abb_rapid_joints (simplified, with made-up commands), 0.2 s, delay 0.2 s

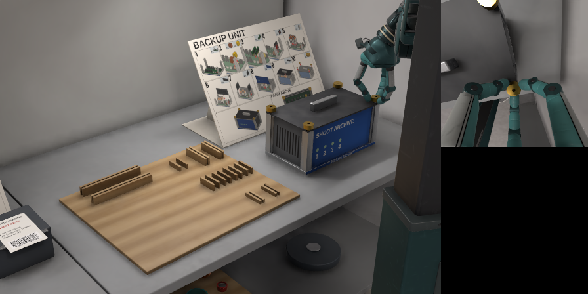R joints 25 35 59 40 -100 85, 542 -143 142, 0 -1 -100, -26 -97 1, 20, tips 0 -20 151, 15 9 150, -16 9 151. Torso joints 812. Base. Camera -926 556 816, 87 -17 -46, -19 -98 -1
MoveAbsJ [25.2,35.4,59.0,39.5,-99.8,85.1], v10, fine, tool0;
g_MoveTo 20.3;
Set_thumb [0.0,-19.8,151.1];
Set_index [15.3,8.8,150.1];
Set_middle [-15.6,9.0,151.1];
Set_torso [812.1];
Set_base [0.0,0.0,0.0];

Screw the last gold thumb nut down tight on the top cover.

MoveAbsJ [22.9,23.7,79.6,27.8,-74.8,135.2], v500, fine, tool0;
g_MoveTo 5.3;
Set_thumb [0.0,-6.9,145.1];
Set_index [-0.8,-0.2,141.1];
Set_middle [2.9,-1.3,141.0];
Set_base [0.1,0.0,0.0];
